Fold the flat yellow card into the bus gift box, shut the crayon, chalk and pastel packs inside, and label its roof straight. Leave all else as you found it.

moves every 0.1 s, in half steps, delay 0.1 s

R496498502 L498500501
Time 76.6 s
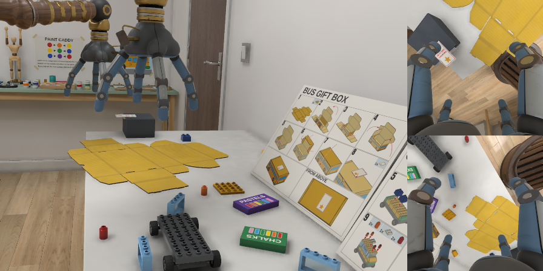C514 R470537473500600500462500593195t500390679i609500679m500609679r391500679e397471399 L410550605500600500538500407195t500610679i610500679m500390679r390500679e345483524

B499496502
R498498501 B496487508
B491476516
L497496495 B488465522
B486457526
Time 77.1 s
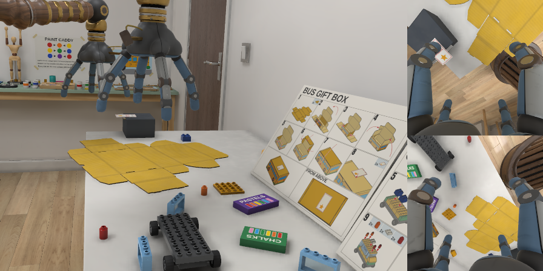C514 R471537472500600500459500591195t500390679i609500679m500609679r391500679e400471395 L407550602500600499541500409195t500610679i610500679m500390679r390500679e345483519

B484453528
B484454528
B486459526
B489466522
B493476516
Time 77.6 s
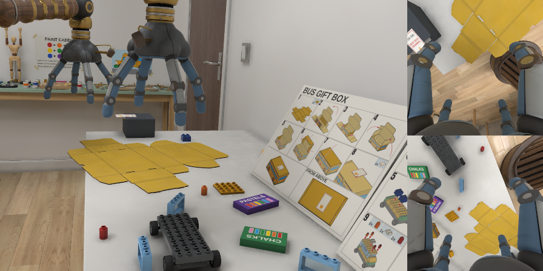C514 R476537462500600500450499587195t500390679i609500679m500609679r391500679e413471380 L399549584500600500550500413195t500610679i610500679m500390679r390500679e345483498

B497488508
hold
hold
L496498500
hold
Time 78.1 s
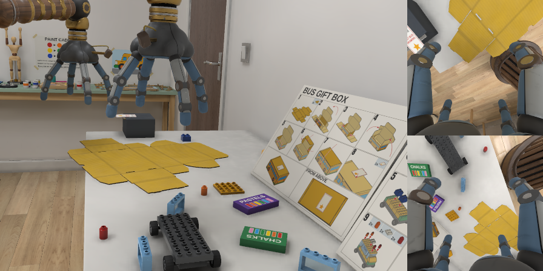C514 R477537463500600500448500585195t500390679i609500679m500609679r391500679e418471377 L398550583500600500552500415195t500610679i610500679m500390679r390500679e346483493

hold
hold
hold
hold
hold
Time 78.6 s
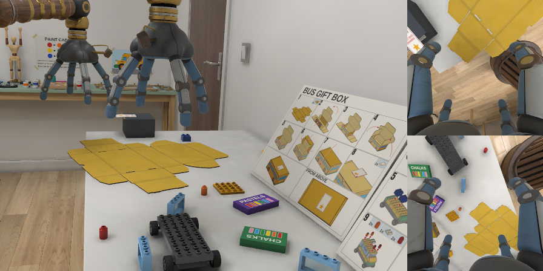C514 R477537462500600500448500585195t500390679i609500679m500609679r391500679e417471377 L398550582500600500552500415195t500610679i610500679m500390679r390500679e346483492

hold
hold
L499498498
L504498498
L508498498501502497500
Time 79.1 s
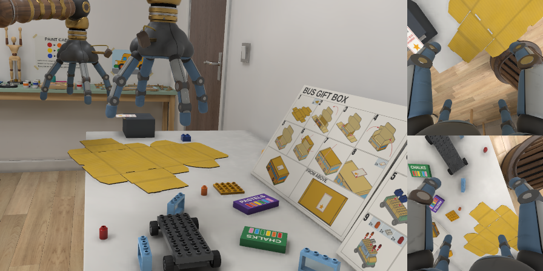C514 R477537462500600500448500585195t500390679i609500679m500609679r391500679e417471377 L398550582500600500552500415195t500610679i610500679m500390679r390500679e346483492

L511500499e497504506
L514500497501504497500e495508512
L519498497501504497500e497506511
L522498495501504497500e497506511
L525498492500504496500e497506511
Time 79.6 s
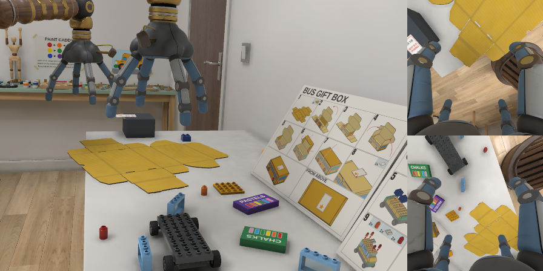C514 R477537462500600500448500585195t500390679i609500679m500609679r391500679e417471377 L403549581502600501549500413195t500610679i610500679m500390679r390500679e345484493

L528500490500506496500e494506510
L530500489502508495500e493508513
L531500486502508495500e491508514
L533502481500508496500e491508514
L535504477500508496500e492510515
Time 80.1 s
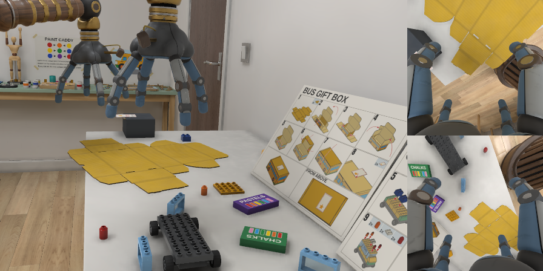C514 R477537462500600500448500585195t500390679i609500679m500609679r391500679e417471377 L413550578505600501544499410195t500610679i610500679m500390679r390500679e343486496

L536504474500508496500e490512516
L536504470500510496500e490510516
L535506468499512494500e490508516
L536504465499514494500e492508515
L535502464500516496500e495506516
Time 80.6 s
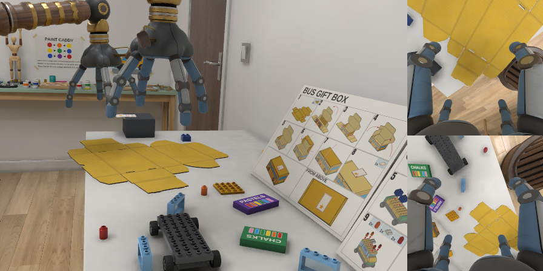C514 R477537462500600500448500585195t500390679i609500679m500609679r391500679e417471377 L424552569509600501534498406195t500610679i610500679m500390679r390500679e339489500

L537498463500520496500e499504516
L540494464499522494500e503502514
L540492464501524493500e505502513
L541490463502526495500e506500512
L541488458502528495500e507500514
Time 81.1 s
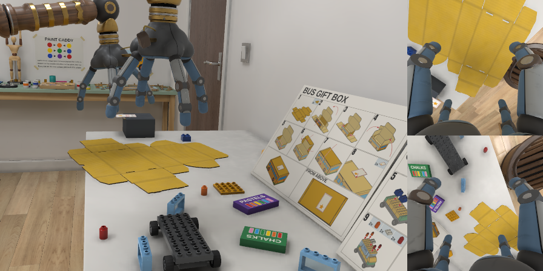C514 R477537462500600500448500585195t500390679i609500679m500609679r391500679e417471377 L435551559512599500514498401195t500610679i610500679m500390679r390500679e338491504

L539488457503530494500e506500512
L536490456503530494500e506500511
L533492451502530495500e506500512
L530496448502532495500e505500513
L527498448503532496500e505500513
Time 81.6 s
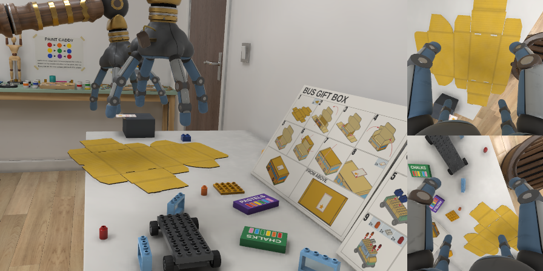C514 R477537462500600500448500585195t500390679i609500679m500609679r391500679e417471377 L447548546516599499485501401195t500610679i610500679m500390679r390500679e339491508

L523498445503532496500e506500512
L520496447503534496500e506500512
L517494455504536498500e509498513
L515492463506538499500e513496516
L512488471506540499500e516496517
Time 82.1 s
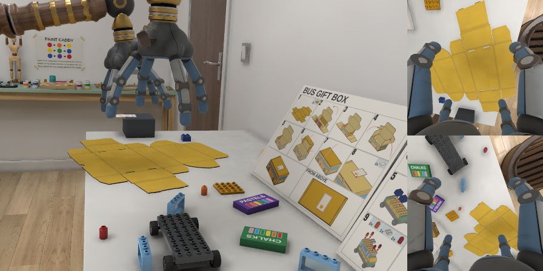C514 R477537462500600500448500585195t500390679i609500679m500609679r391500679e417471377 L453548532517599498453506412195t500610679i610500679m500390679r390500679e340492511

L509484479507542501500e516496518
L507484483510542502500e517494520
L506486486510542502500e517494520
L502488487509542504500e517494520
L499490489509542504500e517494523
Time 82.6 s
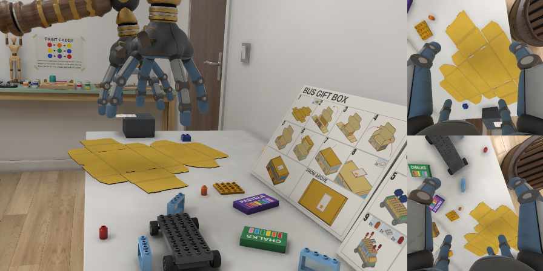C514 R477537462500600500448500585195t500390679i609500679m500609679r391500679e417471377 L456544526514599500421512440195t500610679i610500679m500390679r390500679e343491517

L496494488511544503500e514494522
L494498489512542505500e514496522
L495496491510536506500e515496524
L498496492509528504500e515494524
L502496490509520500500e512494523
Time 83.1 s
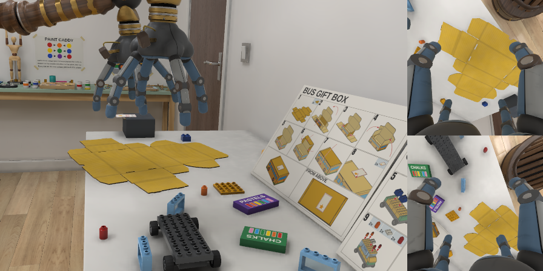C514 R477537462500600500448500585195t500390679i609500679m500609679r391500679e417471377 L456543523510599506404512475195t500610679i610500679m500390679r390500679e345490523

L503494489510514497500e511494521
L504496491510512497500e511494521
L502500490509512500500e512494523
L498504492509510500500e510496524
L495506494509510500500e506496524
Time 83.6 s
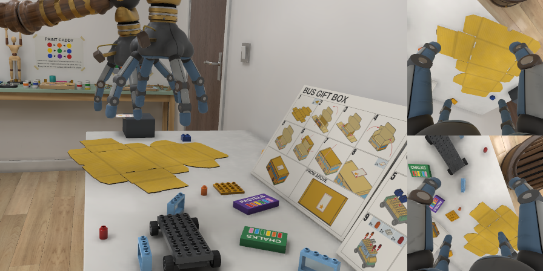C514 R477537462500600500448500585195t500390679i609500679m500609679r391500679e417471377 L457543520512598515401514491195t500610679i610500679m500390679r390500679e347490529

L490510494509512500500e504496525
L488512495509510500500e504496525
L485516497510510502500e504498525
L483520498510510502500e502498526
L484520499509510500500e500496527
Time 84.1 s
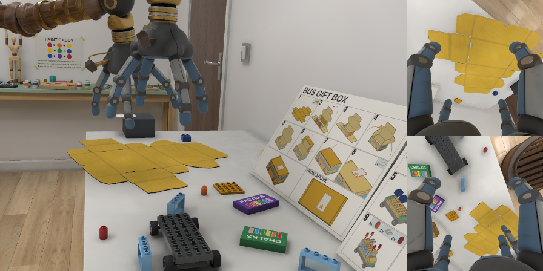C514 R477537462500600500448500585195t500390679i609500679m500609679r391500679e417471377 L455547519514596523401514502195t500610679i610500679m500390679r390500679e347489536

L491512500504506495500e501494529
L502504499502502490500e501494531
L510498497499500485500e501494533
L515494494495498482500e501494536
L515494494493496481500e500494538
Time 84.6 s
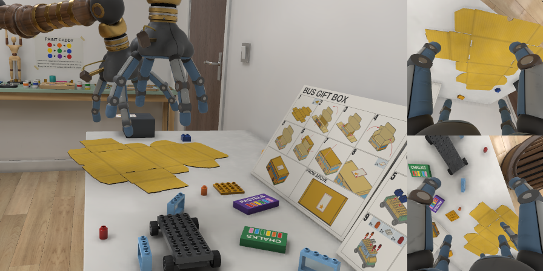C514 R477537462500600500448500585195t500390679i609500679m500609679r391500679e417471377 L456550519523594526403522506195t500610679i610500679m500390679r390500679e345489544

L512496494491496482500e497494538
L507498492489498483500e494494537
L502500490490498485500e493494538
L495502491489498488500e492494536
L493502495491498487500e493494538
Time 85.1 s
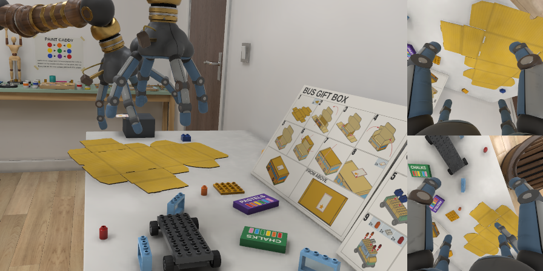C514 R477537462500600500448500585195t500390679i609500679m500609679r391500679e417471377 L459549516537591519407538500195t500610679i610500679m500390679r390500679e343488554

L494498501495500487500e494490539
L497492506501504488500e498488539
L498486514507508487500e502484542
L499482523511510487500e503482546
L496480527514510488500e503480544
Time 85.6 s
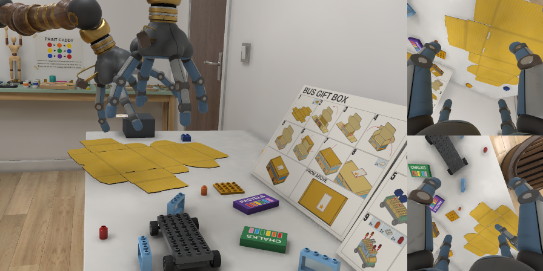C514 R477537462500600500448500585195t500390679i609500679m500609679r391500679e417471377 L459548518549585518413549504195t500610679i610500679m500390679r390500679e340486565

L492482529515510490500e503478541
L490486528515510490500e502478542
L487490527513510491500e499480541
L482492525514510493500e497482538
L479496525512510494500e496482536
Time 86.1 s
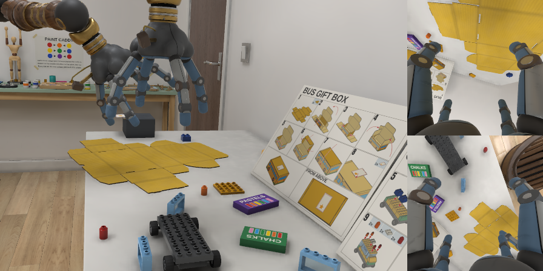C514 R477537462500600500448500585195t500390679i609500679m500609679r391500679e417471377 L457544525559577524419556520195t500610679i610500679m500390679r390500679e339481578

L476500524511510494500e493482535
L474500525512508496500e493482533
L474502523510508497500e493482531
L473506521510508497500e491484530
L470506520508508498500e490484528
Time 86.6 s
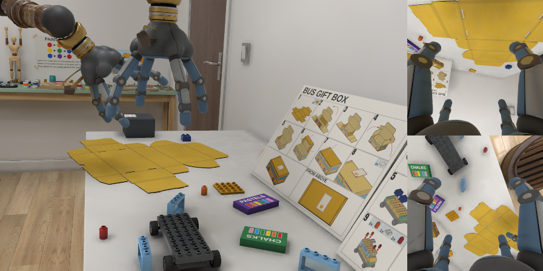C514 R477537462500600500448500585195t500390679i609500679m500609679r391500679e417471377 L451544532565571527425557533195t500610679i610500679m500390679r390500679e336476588

L470506520508506498500e491486525
L472508519506506499500e490486523
L471508518506506499500e490488523
L471506518506506499500e491488521
L473508517505504502500e491488518
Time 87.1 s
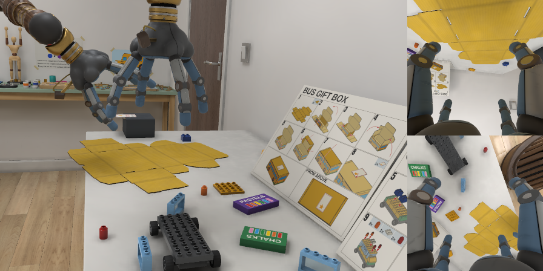C514 R477537462500600500448500585195t500390679i609500679m500609679r391500679e417471377 L444547537568568527428556542195t500610679i610500679m500390679r390500679e332472595

L473506514504504500500e492490515
L476506510504504500500e492492515
L479506511503504501500e493492513
L479506511503502501500e494492510
L482504509503502501500
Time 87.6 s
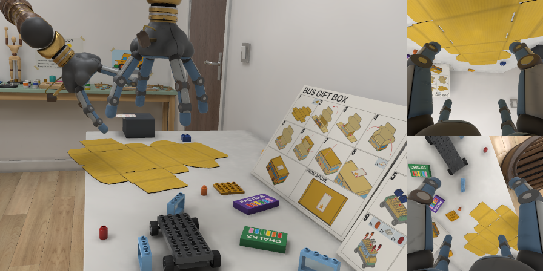C514 R477537462500600500448500585195t500390679i609500679m500609679r391500679e417471377 L438548541569567527430554547195t500610679i610500679m500390679r390500679e329469600

L485504506
L488502506500502500500
L491500505
L495500503
L496500500503500501500
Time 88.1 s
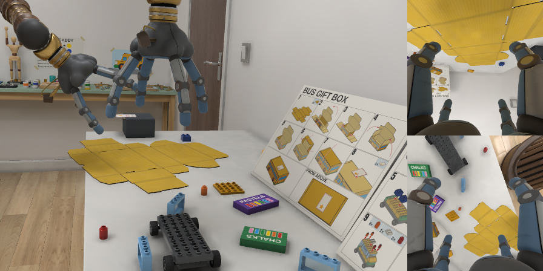C514 R477537462500600500448500585195t500390679i609500679m500609679r391500679e417471377 L435549542569567526430553548195t500610679i610500679m500390679r390500679e327468602

hold
L498498501500500500500
hold
L496498502
hold
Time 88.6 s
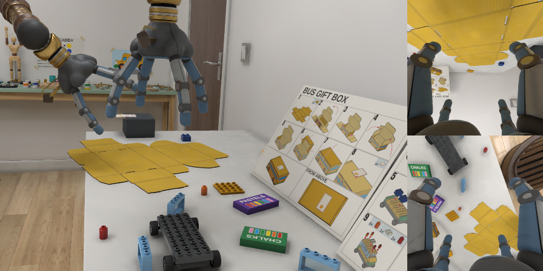C514 R477537462500600500448500585195t500390679i609500679m500609679r391500679e417471377 L435550542569567527430552549195t500610679i610500679m500390679r390500679e328468602

hold
Re505506502 Le504504503
R497496499
Re508510503 Le503510505
Re510514502 Le504512507
Re510518502 Le504516507
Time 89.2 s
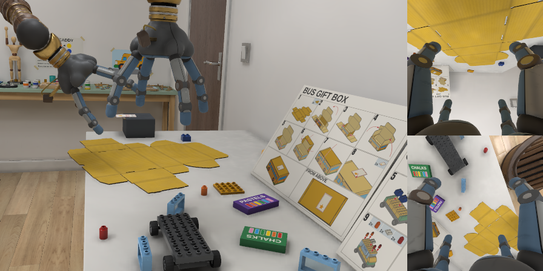C514 R477537462500600500448500585195t500390679i609500679m500609679r391500679e418473376 L435550542569567527430552549195t500610679i610500679m500390679r390500679e328469603

Re510516502 L497496499e502516508
Re511518503 Le502518508
Re513520502 Le504518507
Re514522502 Le503520510
Re514522502 Le503522510
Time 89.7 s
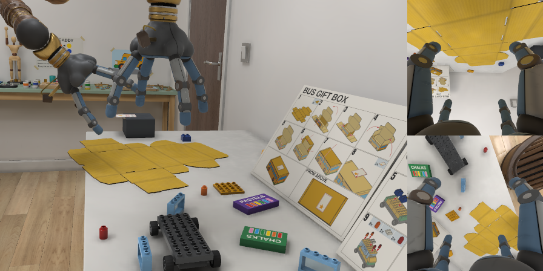C514 R477537462500600500448500585195t500390679i609500679m500609679r391500679e419478376 L435549542569567527430552549195t500610679i610500679m500390679r390500679e328474605

Re514524502 Le503524510
Re517526502 Le505526509
Re517528502 Le505528509
Re517528502 Le505528509
Re518526504 Le505526509
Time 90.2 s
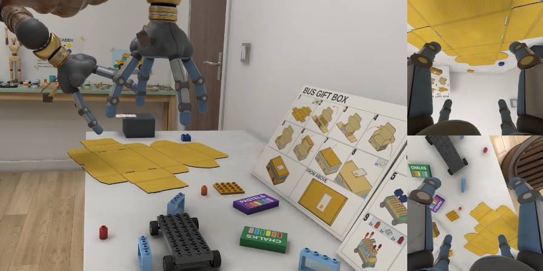C514 R477537462500600500448500585195t500390679i609500679m500609679r391500679e422485375 L435549542569567527430552549195t500610679i610500679m500390679r390500679e329481608

Re518524504 Le505526509
Re518524504 L498498501e505526509
Re518526504 Le506528508
Re518526504 Le506528508
Re519526506 Le505528506
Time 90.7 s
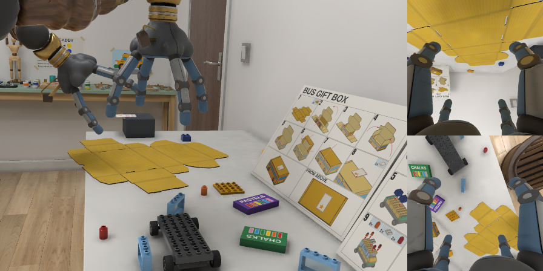C514 R477537462500600500448500585195t500390679i609500679m500609679r391500679e426493375 L435549542569567527430552549195t500610679i610500679m500390679r390500679e330489610

Re519524506 Le505528506
Re518524504 Le507528505
Re518524504 Le508528507
Re519524506 Le508528507
Re519522506 Le507528505
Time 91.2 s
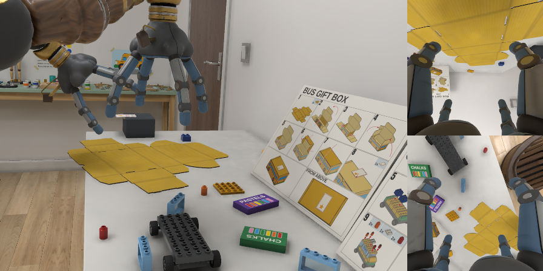C514 R477537462500600500448500585195t500390679i609500679m500609679r391500679e430500375 L435549542569567527430552549195t500610679i610500679m500390679r390500679e332497612

Re521520505 Le507526505
Re522514500 Le509526504
Re525506496 Le509528504
Re525504496 Le509528504
Re523506497 Le509526504
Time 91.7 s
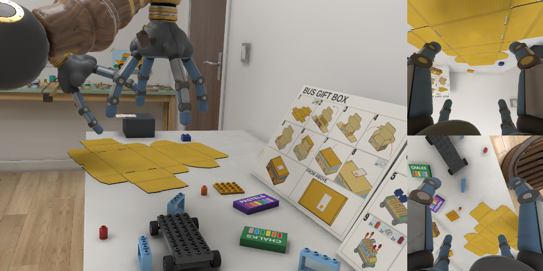C514 R477537462500600500448500585195t500390679i609500679m500609679r391500679e435505375 L435549542569567527430552549195t500610679i610500679m500390679r390500679e334504613

Re521506498 Le509526504
Re520506499 Le509524504
Re518506500 Le509520504
R498500501e513504500 L497500499e508516503
Re512502501 Le505514502
